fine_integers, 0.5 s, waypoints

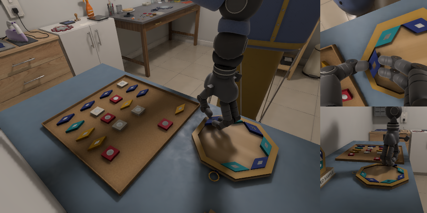R 647 -77 35, 0 -1 -100, 54 84 -1, 20, tips 0 -22 159, 15 19 160, -15 22 161. Camera 1103 -26 461, -67 -38 -64, -46 89 -5
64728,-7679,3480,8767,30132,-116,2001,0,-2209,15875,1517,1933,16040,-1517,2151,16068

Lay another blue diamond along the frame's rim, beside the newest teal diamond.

64621,-7721,3152,8902,30107,-103,527,0,-1801,15695,1517,1834,15939,-1517,1560,15833
